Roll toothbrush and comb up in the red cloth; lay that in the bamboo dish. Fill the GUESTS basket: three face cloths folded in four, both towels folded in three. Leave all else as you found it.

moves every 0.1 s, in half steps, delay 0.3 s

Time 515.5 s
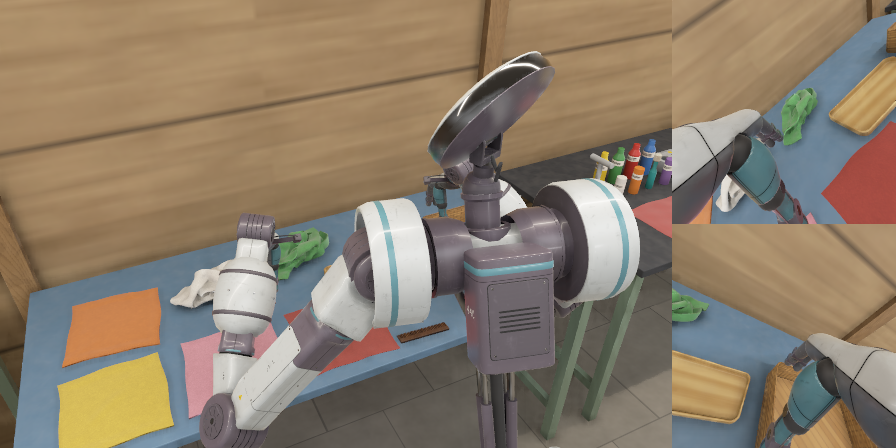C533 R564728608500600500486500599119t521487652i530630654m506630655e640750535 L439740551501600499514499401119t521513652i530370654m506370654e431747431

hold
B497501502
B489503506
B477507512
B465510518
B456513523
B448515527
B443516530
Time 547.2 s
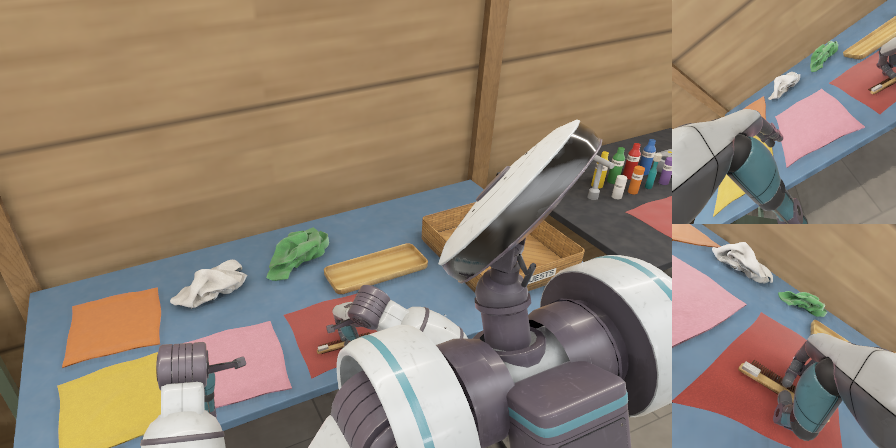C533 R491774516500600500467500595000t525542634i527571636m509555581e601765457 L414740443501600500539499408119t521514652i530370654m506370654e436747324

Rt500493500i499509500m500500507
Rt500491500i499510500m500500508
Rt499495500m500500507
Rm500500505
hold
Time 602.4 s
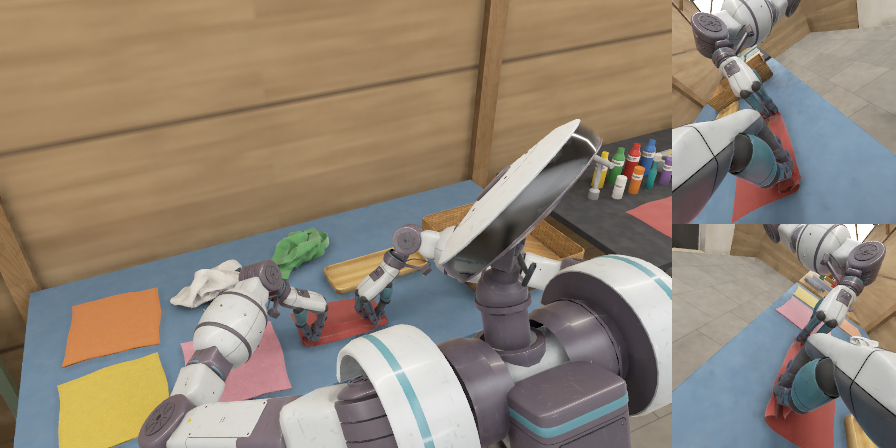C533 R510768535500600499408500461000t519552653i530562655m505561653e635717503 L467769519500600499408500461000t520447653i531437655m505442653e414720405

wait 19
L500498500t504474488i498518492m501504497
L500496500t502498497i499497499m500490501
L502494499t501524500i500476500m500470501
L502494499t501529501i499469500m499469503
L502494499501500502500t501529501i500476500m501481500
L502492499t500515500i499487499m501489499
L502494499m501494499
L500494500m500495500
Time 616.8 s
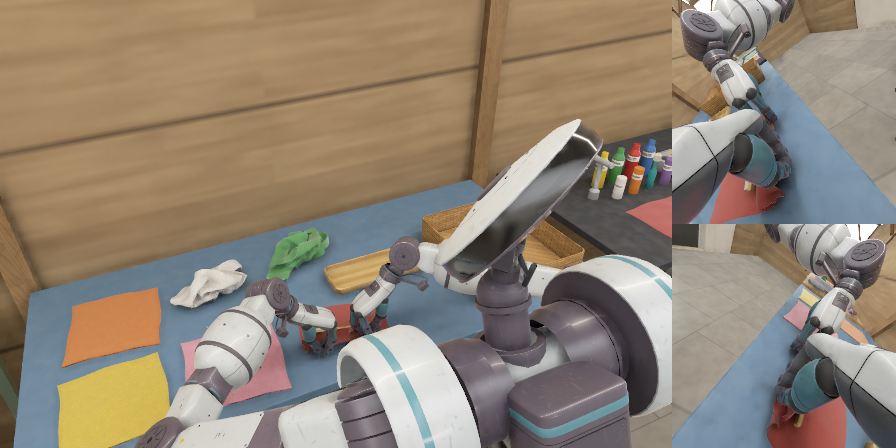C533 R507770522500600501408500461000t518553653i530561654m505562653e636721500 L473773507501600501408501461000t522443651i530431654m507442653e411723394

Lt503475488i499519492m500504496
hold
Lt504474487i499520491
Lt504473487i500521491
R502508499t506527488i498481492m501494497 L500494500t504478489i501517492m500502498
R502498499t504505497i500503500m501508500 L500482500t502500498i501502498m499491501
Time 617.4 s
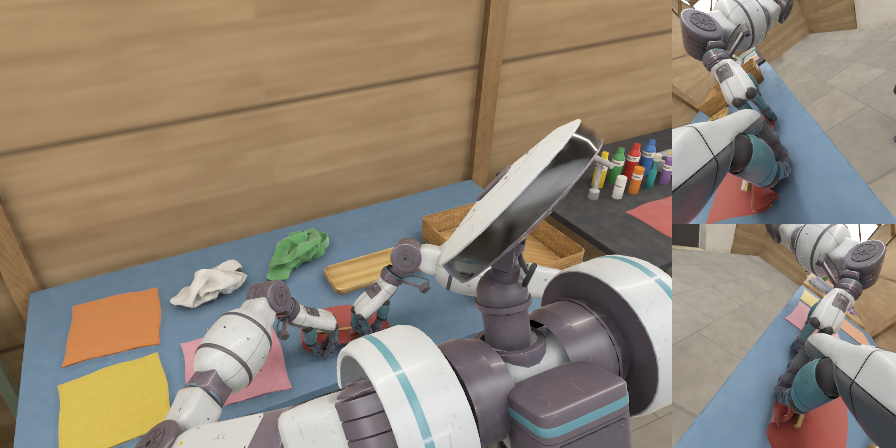C533 R507770520500600501408500461000t518553653i530561654m505562653e637721499 L474773506501600501408501461000t522442651i529431654m507441652e411723393

R502482499t503483500i500519501m501522501 L499468503t501520502i501487500m499477503
R499466503497502499500t503475501i500527500m501527501 L499456503t499534503i500480501m499471503
R498462510498508501500t503475503i500522501 L495456504500494500500t500529503i500483501m500478502
R496470517500518500500t500483501i499515499 L489466514500486500500i500489501m500488500
R496478521499526498500t500492500 L485476522498482501500t500506500i500496500
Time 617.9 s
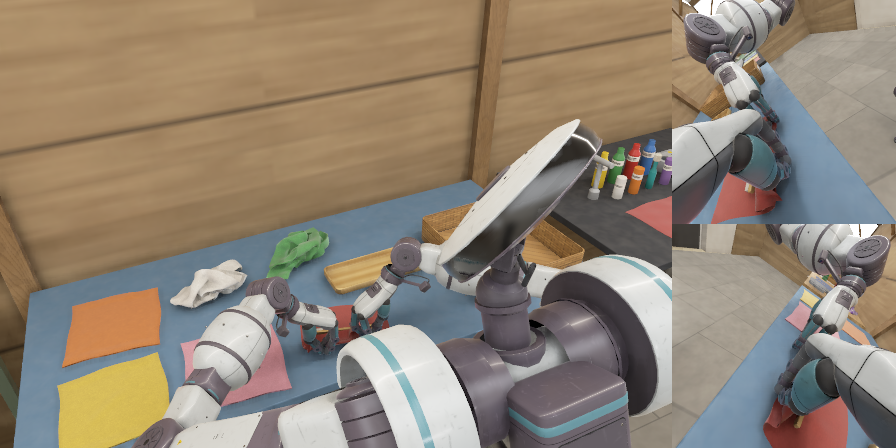C533 R508769520500600500408500461000t519552651i531565655m506570653e637720500 L474770506501600501408501461000t522445651i529428654m506433653e410722393

R493484525499528498500e508490503 L484482524498480501500
R494490527500528500500i500501500e508492503 L484488522500478500500
R495490524500528500500 L484492522500478500500e496492500
R494492522500528500500 L485494522500480500500
R495492524501528502500 L484492524500480500500
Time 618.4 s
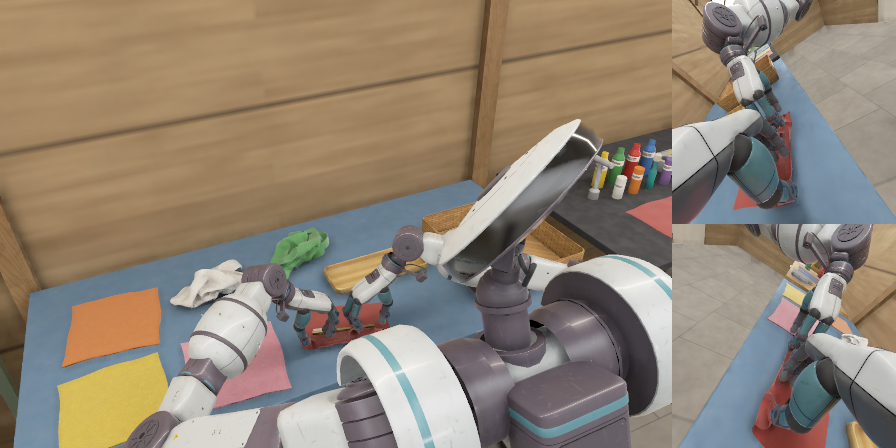C533 R507761524501600499402501478045t521526653i530590654m506591655e638717501 L471761510500600500414500450045t522475654i530409655m506409655e409719395

R496498521500528500500 L486496524500480500500
R497498523502528499500 L486496524500482500500
R495498524502528499500 L486498524500482500500
R496500521500528500500 L486498524503480501500
R496500521500528500500 L489500525503480501500
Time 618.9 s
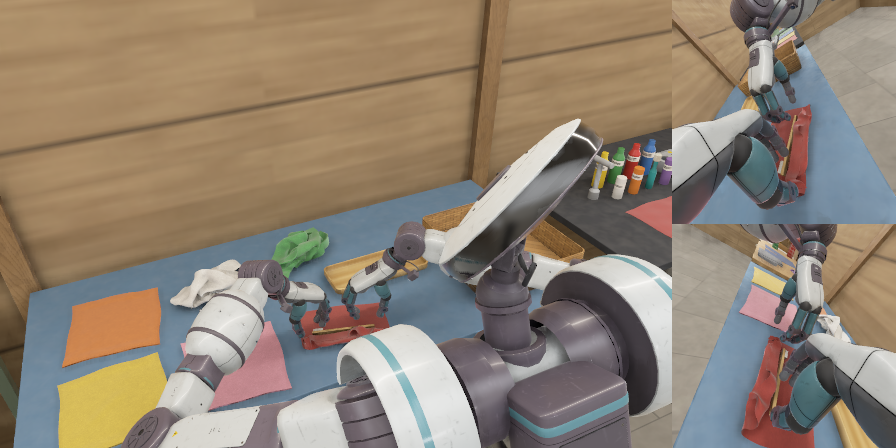C533 R506759531501600498400501505045t521525653i530591654m506591655e639717501 L467759517500600500425500433046t522475654i530409655m506409655e409718396

R498502521502528499500 L492502526500482500500
R498502521502528499500 L492502527500482500500
R498504521502528499500 L495502528501482502500
R498506521502528499500 L497504528501482502500
R498506521502528499500 L497506528502482499500
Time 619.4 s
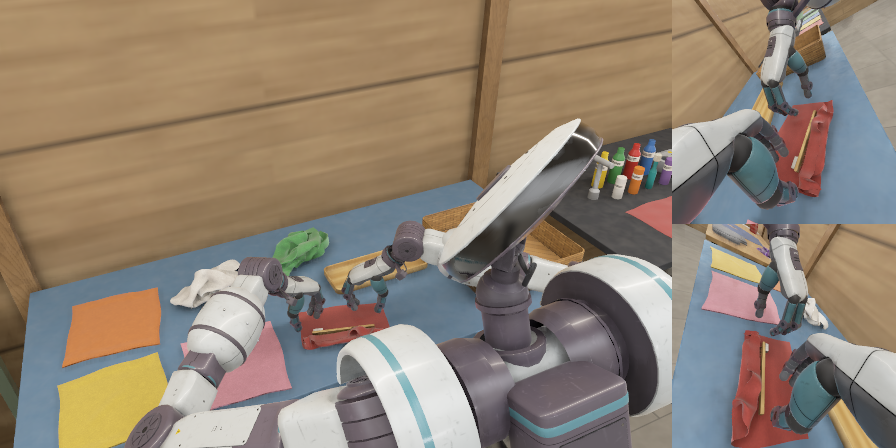C533 R505759537501600498405501531045t521525653i530591654m506591655e638719500 L463758523500600500439500421046t522475654i530409655m506409655e410718398

R498506521502528499500 L498508529502482499500
R497508519502528499500 L499508529500484500500
R499510518502528499500 L500508530501484502500
R500512520502528499500 L500510530501484502500
R500512520502528499500 L505512531500484500500
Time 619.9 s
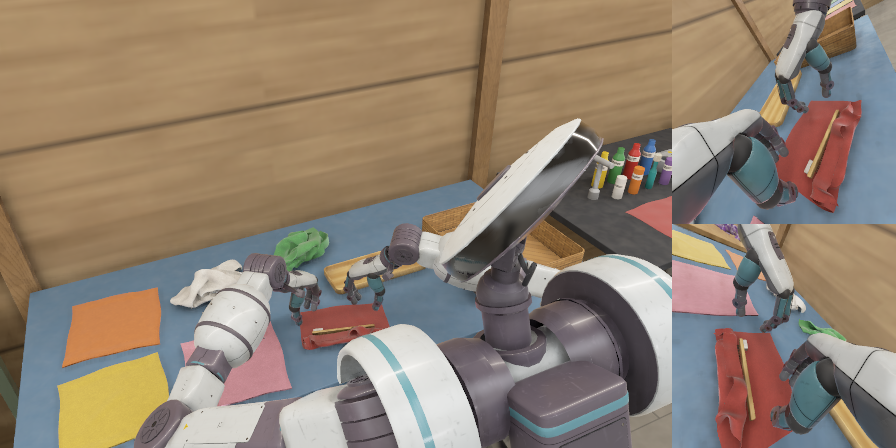C533 R504760543501600498417502556045t521525653i530591654m506591655e635722499 L462760531501600500453500412046t522475654i530409655m506409655e413720402

R499514518502528499500e484510498 L505514531500482500500
R499516518502526499500 L505516531503484501500
R501516517502524499500 L504516529503486501500
R501512513502520499500 L506514524501488502500
R500510509502514499500 L505510517501492502500e508500514
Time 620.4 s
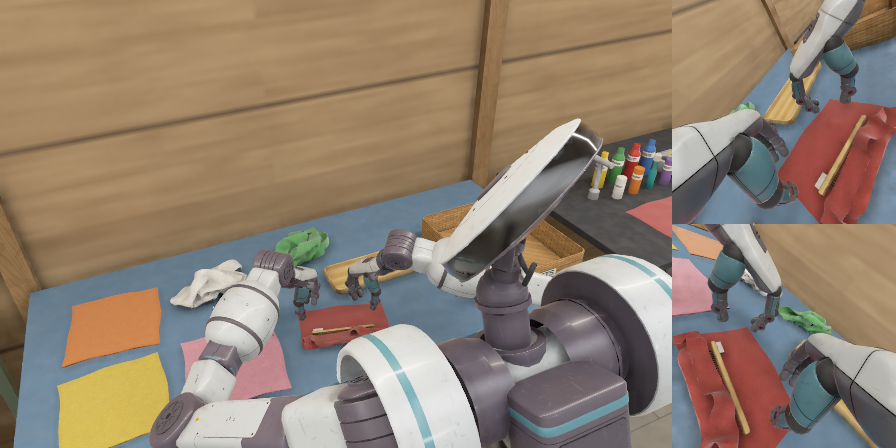C533 R504763548500600498435502576045t521525653i530591654m506591655e631726498 L463762540501600499468499405046t522475654i530409655m506409655e418723409

R500508504502510499500 L503506512500496500500
hold
hold
hold
hold
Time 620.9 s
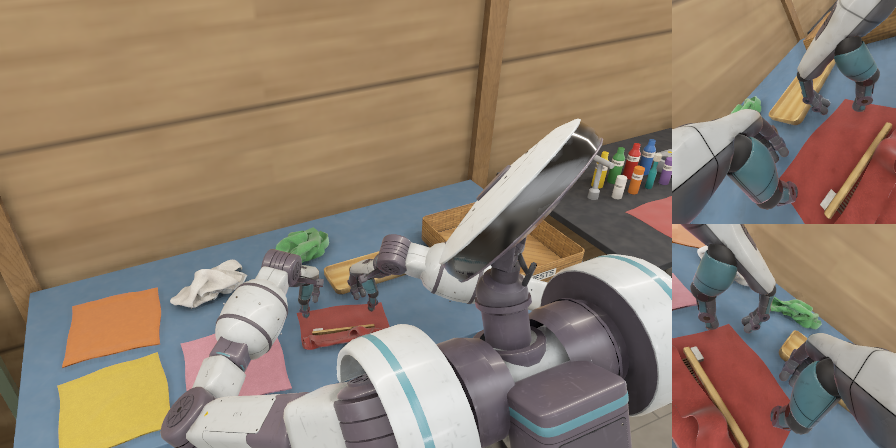C533 R504766552500600499449501586045t521525653i530591654m506591655e628729496 L464766546500600499477500403046t522475654i530409655m506409655e421724413

R500506500 L500508500503500501500
R500512500 L499516498
R501518497 L500526496502500499500
R501520497 L501530497502500499500
R501518497 L501526497502500499500
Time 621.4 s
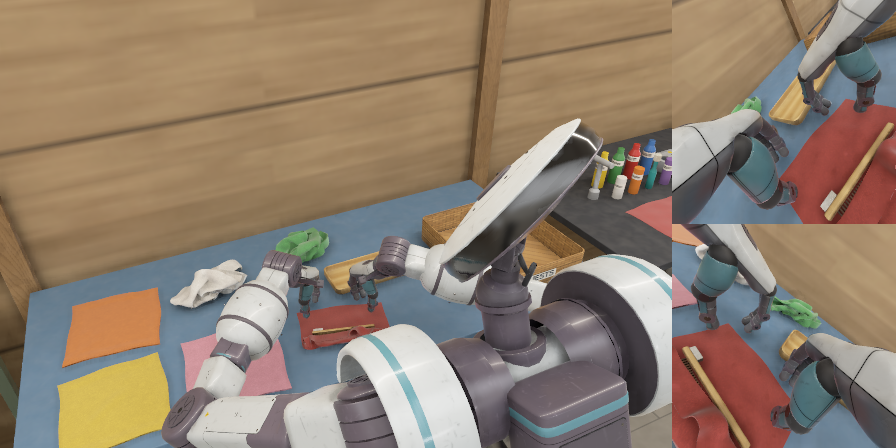C533 R504767551500600499449501586045t521525653i530591654m506591655e627729496 L464767546500600501477501403046t522475654i530409655m506409655e421724412

R500512500 L502514499
R500506500 L501506497
hold
R500500500503500501500 L500500500
hold
